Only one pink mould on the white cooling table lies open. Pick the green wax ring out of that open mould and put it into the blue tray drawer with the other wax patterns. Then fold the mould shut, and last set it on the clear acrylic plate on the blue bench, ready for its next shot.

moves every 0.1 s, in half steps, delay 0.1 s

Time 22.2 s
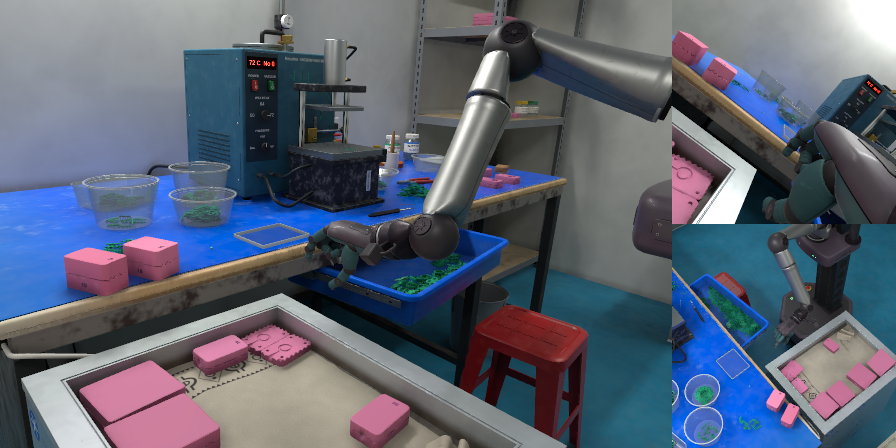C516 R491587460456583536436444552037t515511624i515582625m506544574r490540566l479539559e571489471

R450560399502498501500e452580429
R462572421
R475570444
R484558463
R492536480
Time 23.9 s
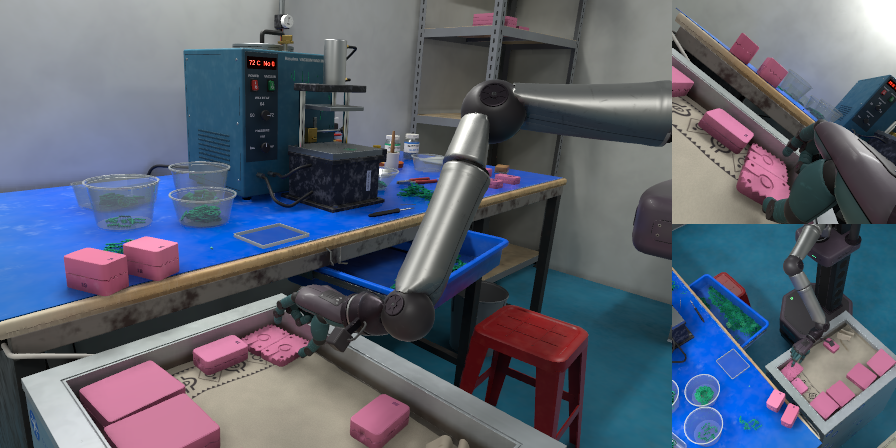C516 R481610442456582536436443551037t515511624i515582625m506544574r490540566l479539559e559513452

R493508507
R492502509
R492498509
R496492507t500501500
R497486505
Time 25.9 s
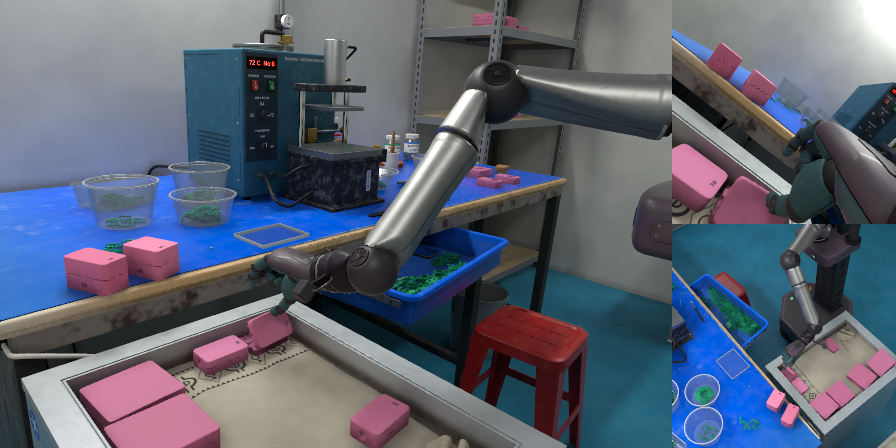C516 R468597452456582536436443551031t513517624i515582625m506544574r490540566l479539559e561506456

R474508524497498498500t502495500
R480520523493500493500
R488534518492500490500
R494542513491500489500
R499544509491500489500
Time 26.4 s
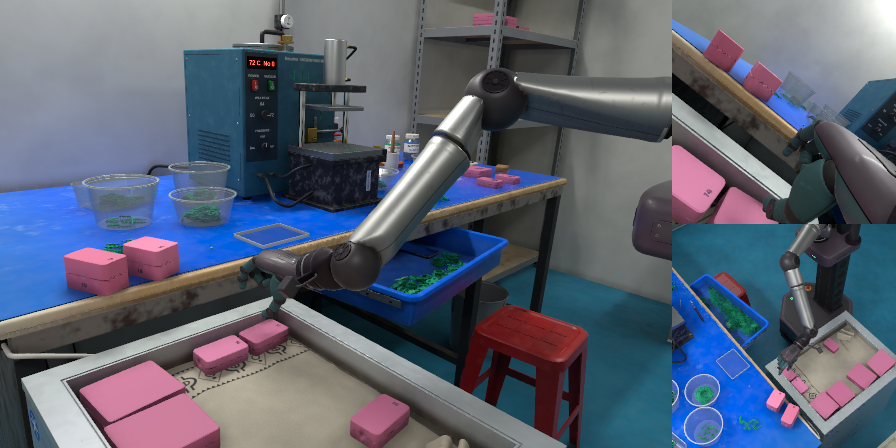C516 R463600456458585533434447553036t515511624i515582625m506544574r490540566l479539559e561509457

R499532504491500492500
R504520501
R508508496
R515504488
R518502483t500498501
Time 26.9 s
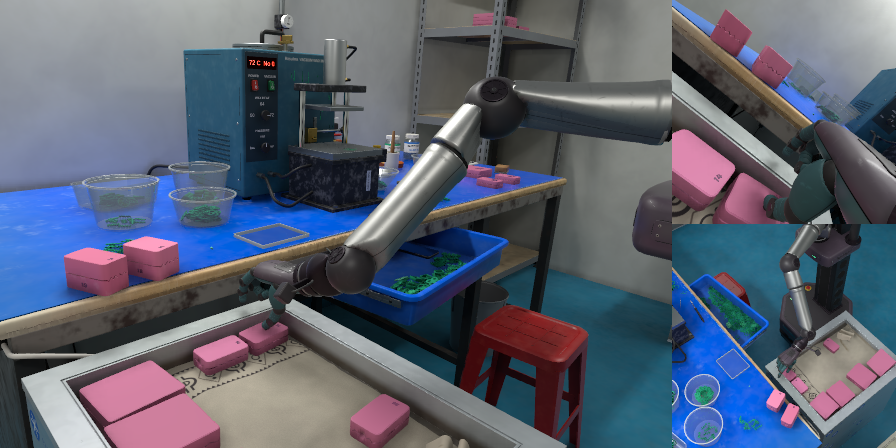C516 R463606456463588529431453555034t515514624i515582625m506544574r490540566l479539559e561512457

R521502480
R518498481499500497500t499494501
R516494484498500496500
R517492485492500487500t499492500
R522496481481500475500t499493500
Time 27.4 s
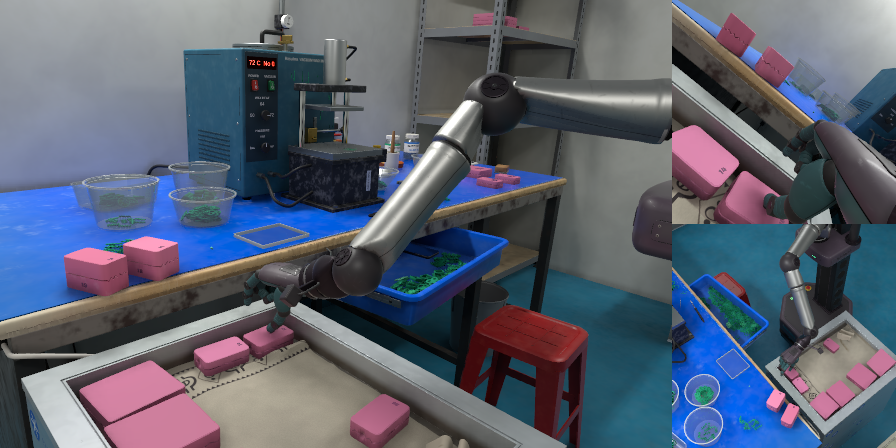C516 R466606453465589528430455556034t515514625i515582625m506544574r490540566l479539559e561511457

R525500478473500465500t499494500e511478527
R522504474468500462500t500497500
R517506478474500468500t500502500
R510502485483498479500
Rt500503500
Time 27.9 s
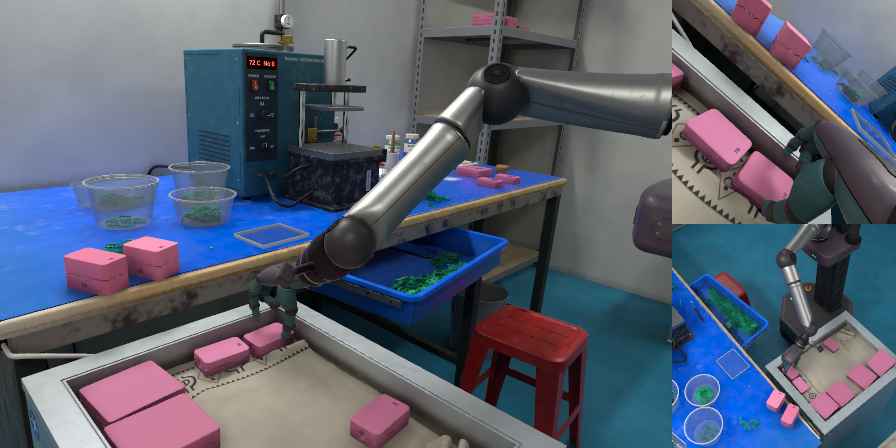C516 R471607448485598512423481561039t515509625i515582625m506544574r490540566l479539559e563507461

hold
hold
hold
R500500500497504498500
R499500502494508494500
R496500502491514492500
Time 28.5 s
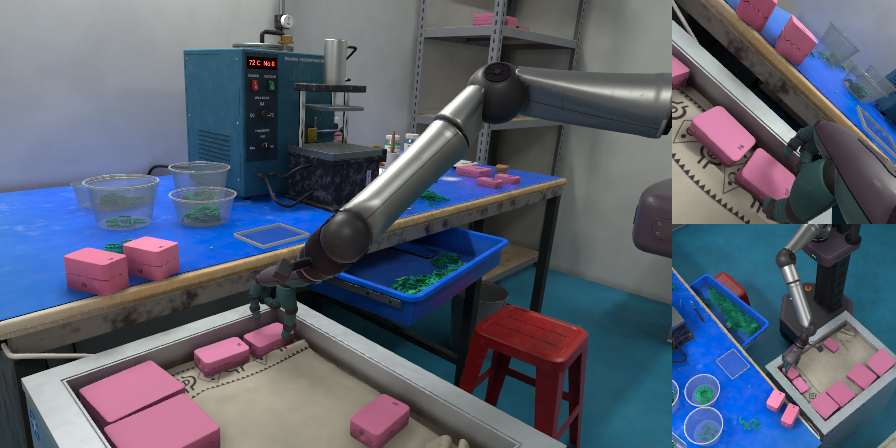C516 R471607448489599509423485562037t515511625i515582625m506544574r490540566l479539559e563506461

R494502501491516489500
R494508501491514489500
R496516499491512489500
R498524499
R500530500
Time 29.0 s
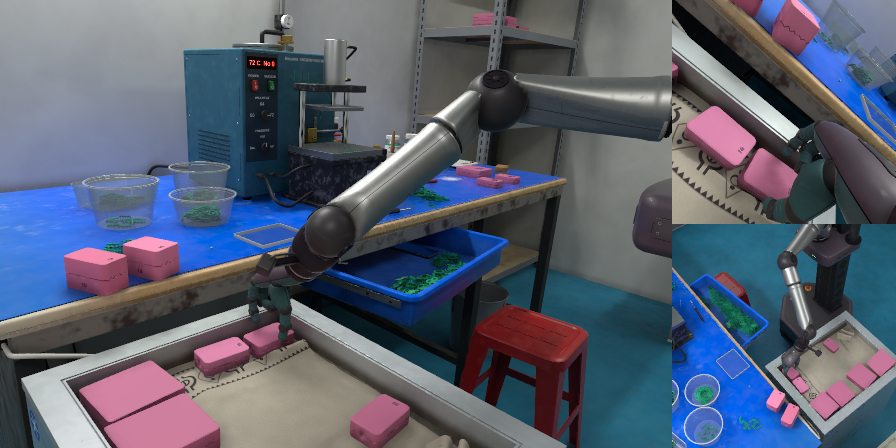C516 R470609448496600504428495569037t515511625i515582625m506544574r490540566l479539559e562510459

R503524499
hold
hold
hold
Ri500502501
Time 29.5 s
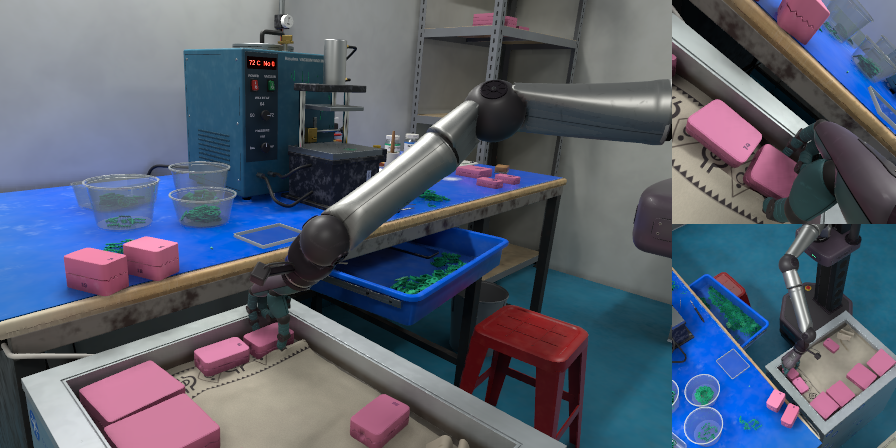C516 R470613448498600503429497570037t515511625i515581625m506544574r490540566l479539559e561513458

hold
R502500501t500504500i500495500
R502500501i500496500
Rt500504500i500495500
R503500499t500504500i500500499
Ri501495499
Rt501512498i501486498m500500498r500501498l500500498
Rt502520496i502477496m500500497r500500497
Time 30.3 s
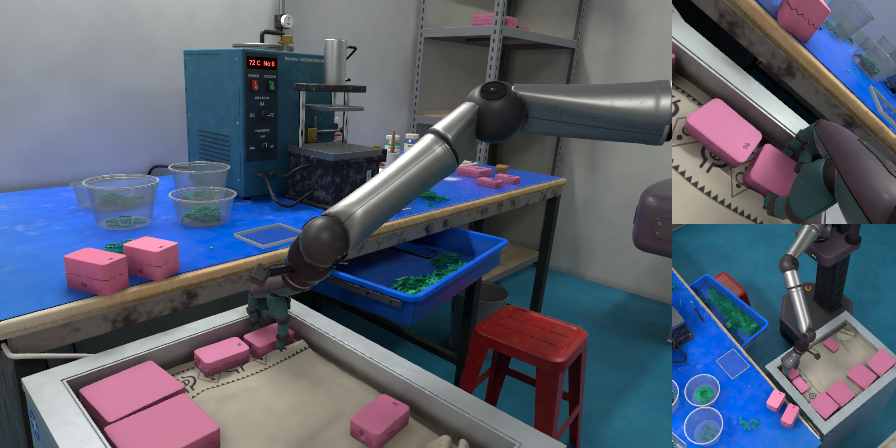C516 R470613448498600503429497570032t515514625i515579625m506544574r490540566l479539559e561514458

Rt502523495i503475495m500500497l501500497
Rt502524495m500500497r500500497
Ri503475494m500500497r500500497l501501498
Rm500500497l501501498
Rm500500497r500500497l500500498
Rm500500497l500500498
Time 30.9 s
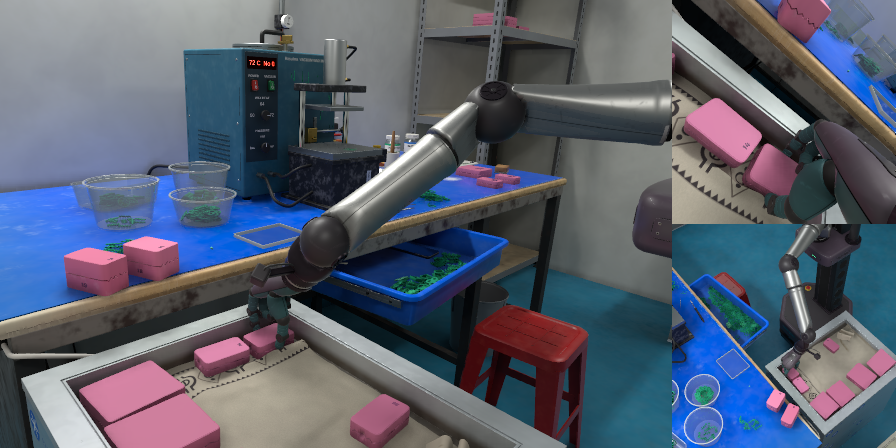C516 R470614448498600503429497570029t515516624i515577625m506544568r490540561l479540555e561514458

hold
R503496499m500500497r500501497l500501498
R503488499
R503474499
R502452501t502524495m500501498r500501499l500501499
R502432501
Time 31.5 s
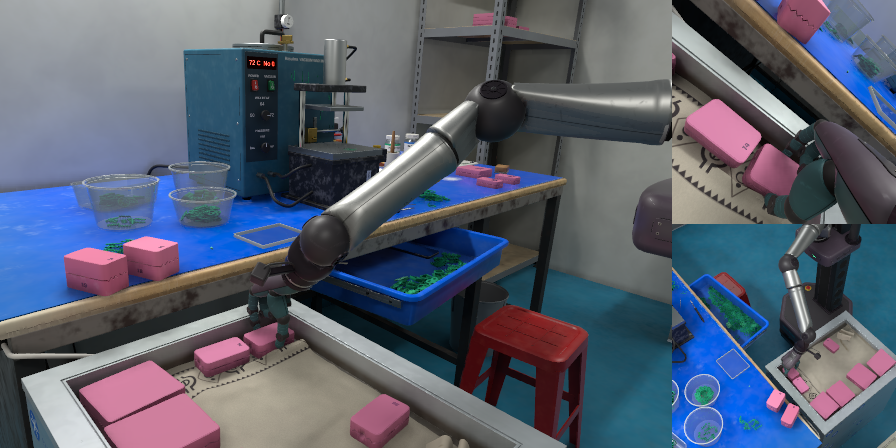C516 R470612448498600503429497570029t515516624i515577625m506544564r490541557l478541552e562513458

R502422501
R503428499r500501499
R503448499
R503470499
hold
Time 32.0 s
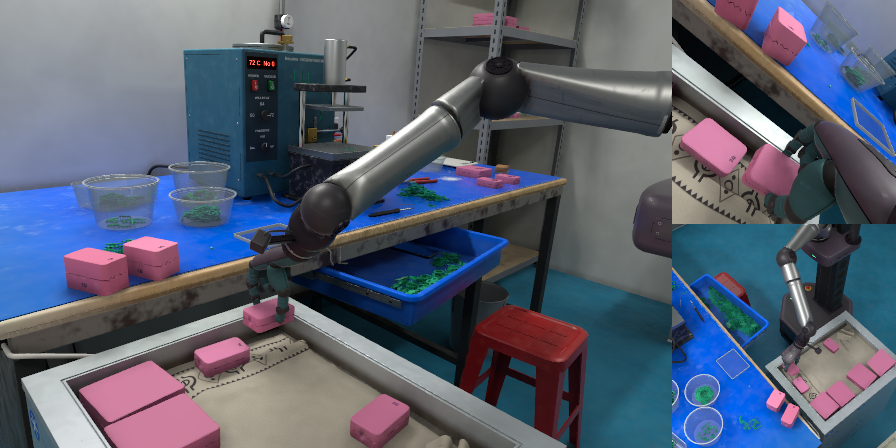C516 R470600448498600503429496570030t515516624i515577625m506545562r490542556l478542551e563504461

hold
hold
hold
R502476504506500506500
R502454508511500512500
R503422514520500521500
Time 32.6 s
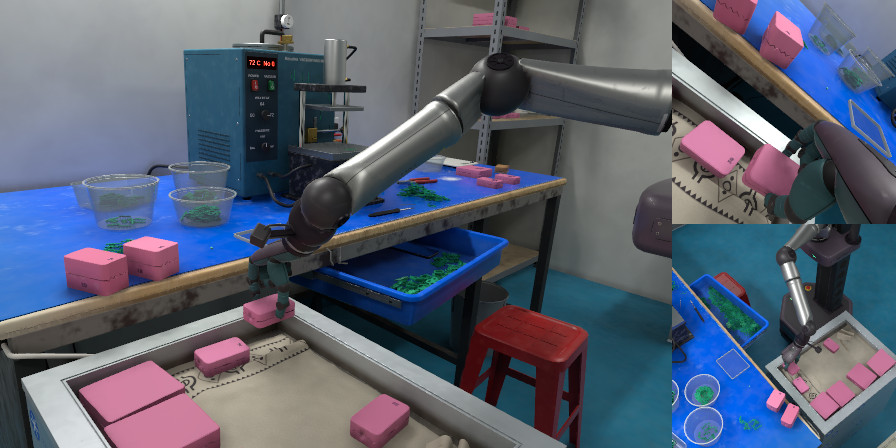C516 R470598448497600503429496570030t515516624i515577625m506545562r490542556l478542551e563503461

R505400521527500528500
R504386534531500533500
R503386553533500534500
R500402579529500529500e528446523
R496422603525500524500
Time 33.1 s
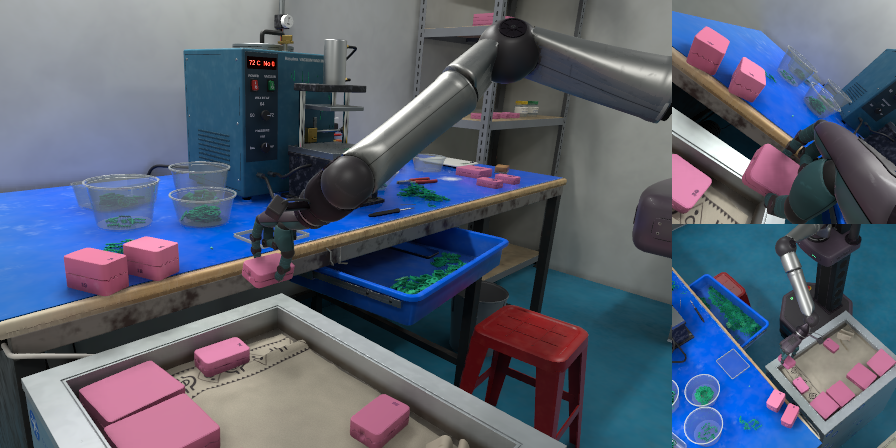C516 R469580454479596520432471568030t515516624i515577625m506545562r490542556l478542551e566488462

R494446624518500517500
R493462633513500513500
R492476637
R492486637502500504500
R490496636497500498500
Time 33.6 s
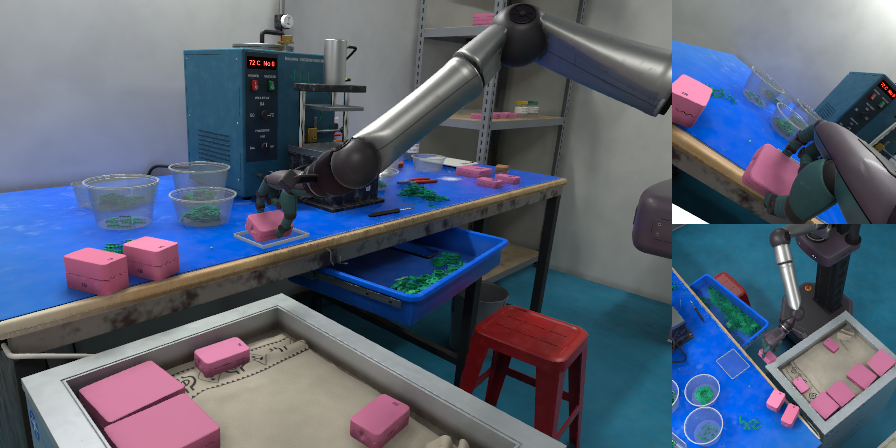C516 R467568478468589532437455563030t515516624i515576625m506545562r490542556l478542551e572483470

R489506635493500493500
R488514632489500488500
R490518626484500484500e510550536
R491524607478500478500
R491528588475500476500
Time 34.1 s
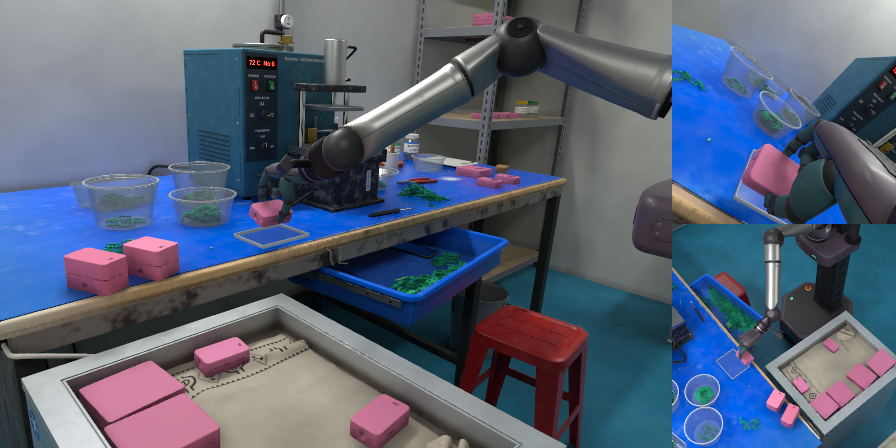C516 R465570505474593527434462565030t515516624i515576625m506545562r490542556l478542551e576488477

R491530564472498474500
R494530549472498474500
R495532535474498475500
R498534528477498477500
R503534517
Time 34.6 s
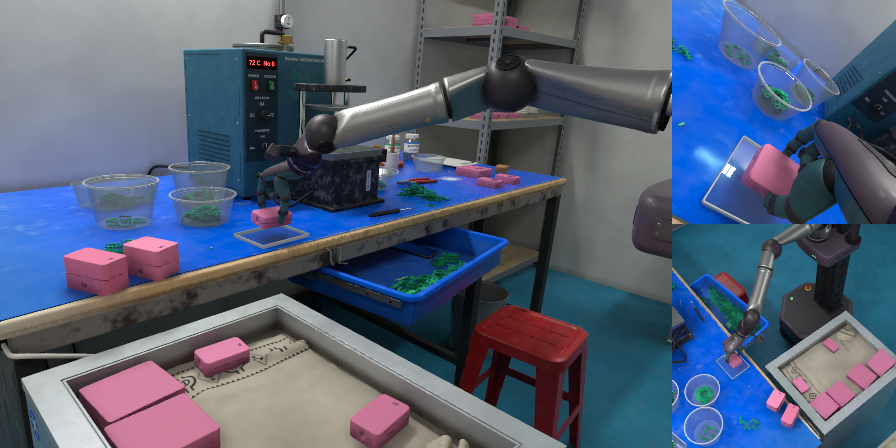C516 R463577518491599509430487570030t515516624i515577625m506545562r490542556l478542551e573504478

R508530510
R508520506
hold
hold
R503496499500500500500
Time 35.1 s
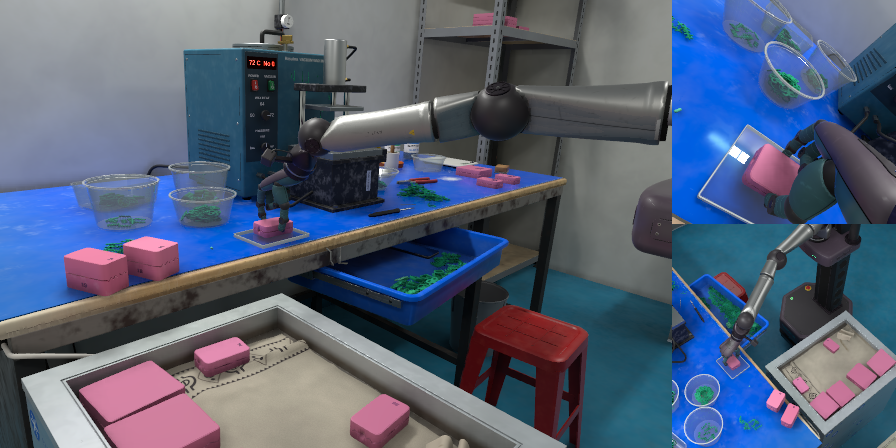C516 R464583520497600502429496570030t515516624i515577625m506545562r490542556l478542551e569514473

hold
hold
hold
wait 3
R505496496
hold
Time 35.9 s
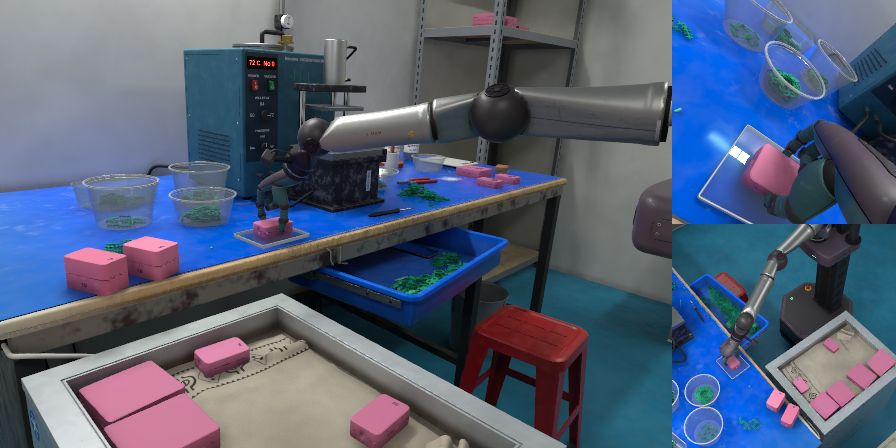C516 R463583520497600502429496570030t515516624i515577625m506545562r490542556l478542551e569515472

hold
hold
R504496501
hold
hold
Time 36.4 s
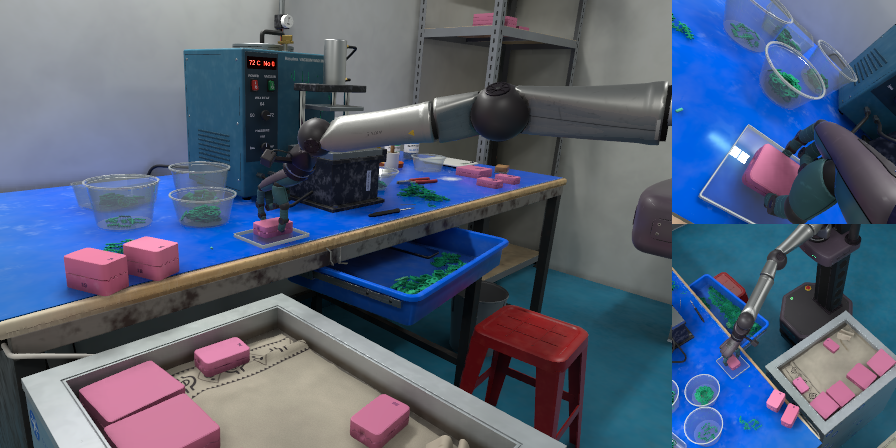C516 R463583520497600503429496570030t515516624i515577625m506545562r490542556l478542551e569514472

R504498498t501512498i501487498
Rt500499500i500499500
Rt500498500i500502500
Rt500496500i500504500
Rt500493500i500508500m500499503r500499502l500499501
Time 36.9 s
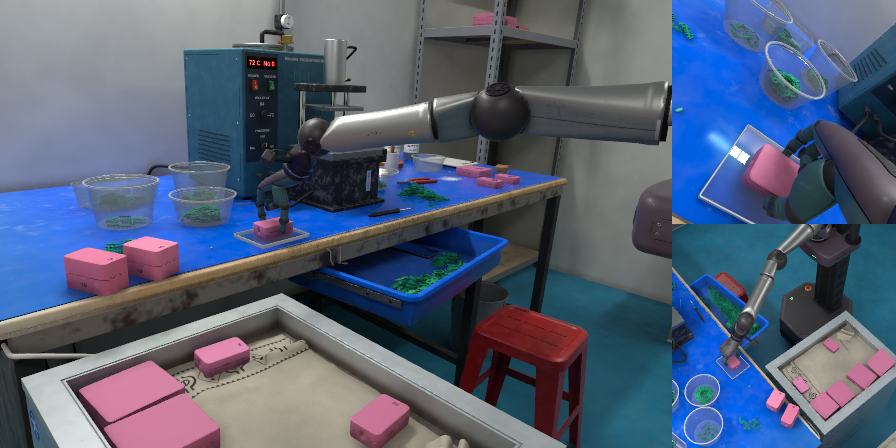C516 R463583520497600502429496570033t515513624i515579625m506545562r490542556l478542551e569515472

Rm500499507r500497503l500499504
Rt500497500m500499509r500499506l500499503
Ri500501500m500499507r500499504l501499505
R504490501m500500505r500500503l501499504
R504474501r500500502l501499504
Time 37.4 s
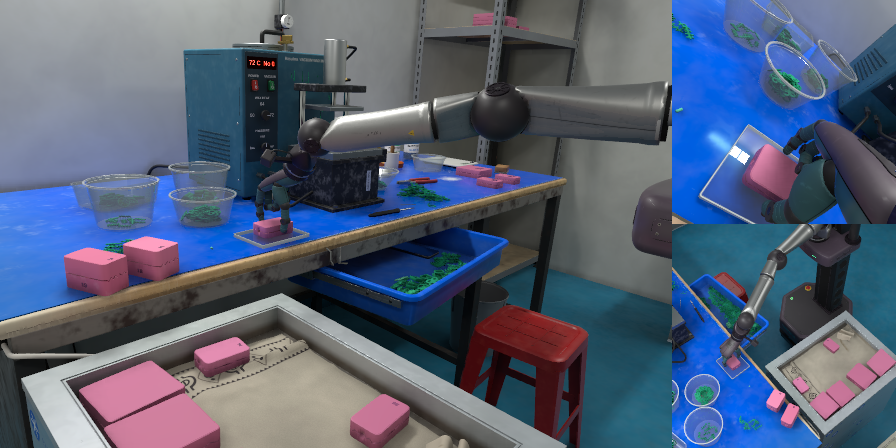C516 R463583520497600502429496570041t515508624i515586625m506543572r490540562l478540556e569515472

R507450497r500500502
R512428496500496500500m500500501r500500502
R524414490501492503500r500500502l500500501
R542412480501484506500r500500502
R561416471502478508500
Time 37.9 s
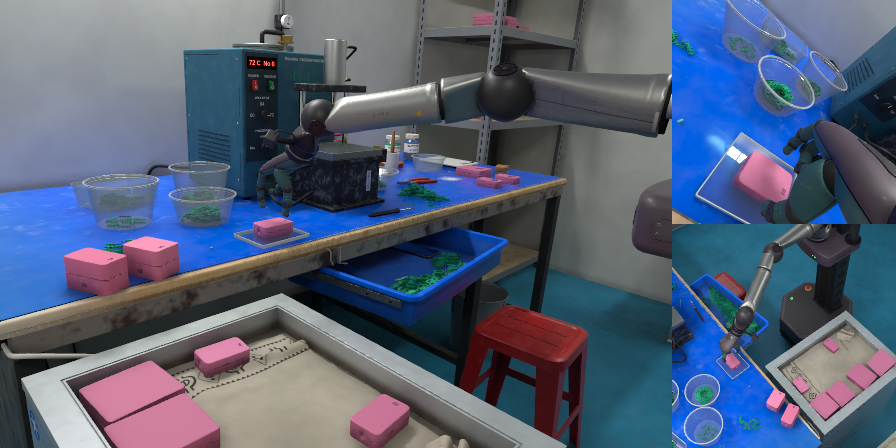C516 R465572519497600503427496568041t515508624i515585625m506543574r490540565l479539559e572506477

R579422462502470511500
R591428455501466513500
R592434453501464513500
R584442458501466513500
R567454465501472510500
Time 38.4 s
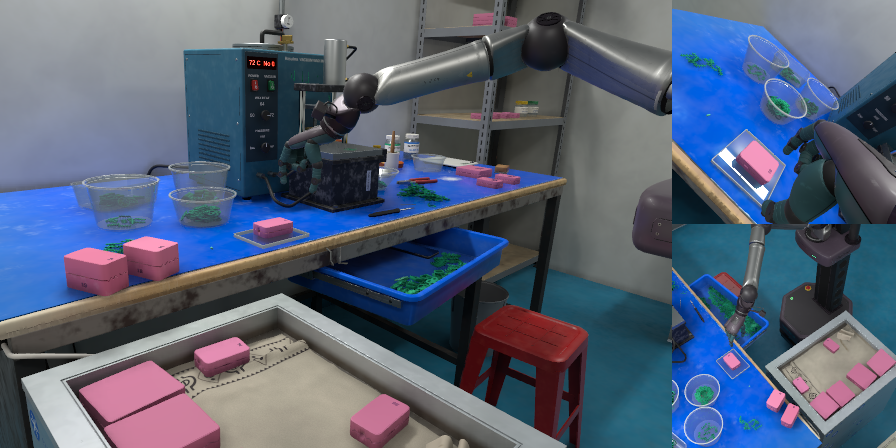C516 R480557512488599503415488552041t515508624i515585625m506543574r490540566l479539560e593483492

R547466474500480507500
R527480485
hold
hold
hold
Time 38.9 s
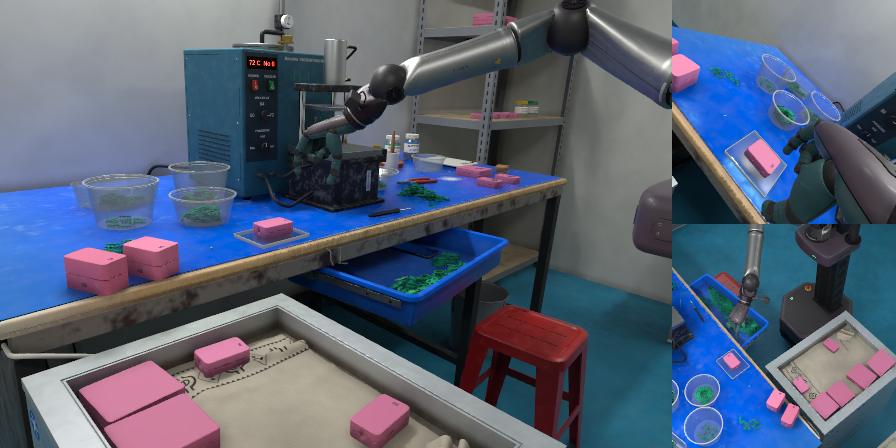C516 R487551508484599502411484542041t515508624i515585625m506543574r490540566l479539560e605476496

hold
hold
hold
R502500501
hold
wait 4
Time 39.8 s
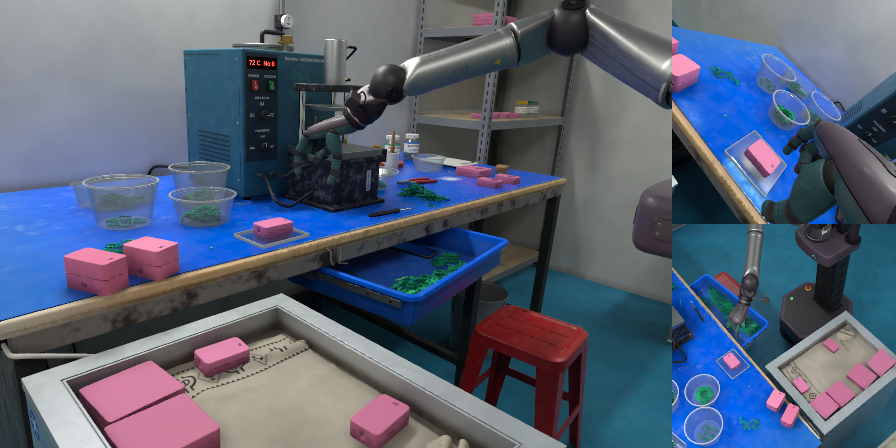C516 R487552508484599502411485542041t515508624i515585625m506543574r490540566l479539560e605476497

hold
hold
hold
hold
hold
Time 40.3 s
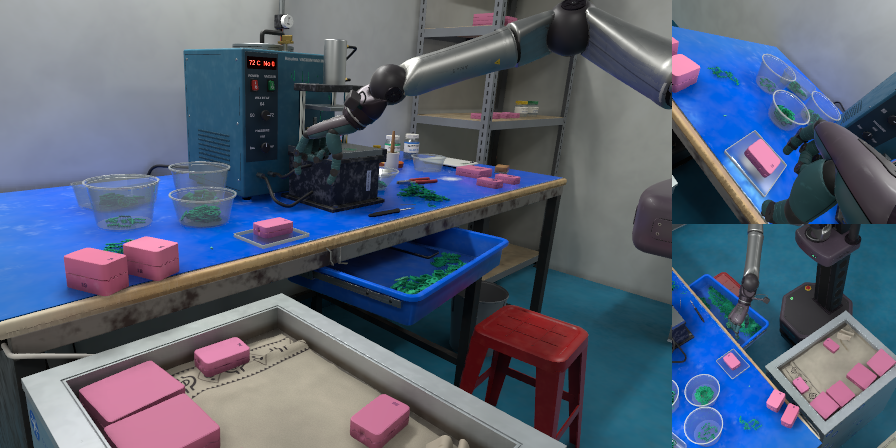C516 R487552508484599502411485542041t515508624i515585625m506543574r490540566l479539560e605476497

done
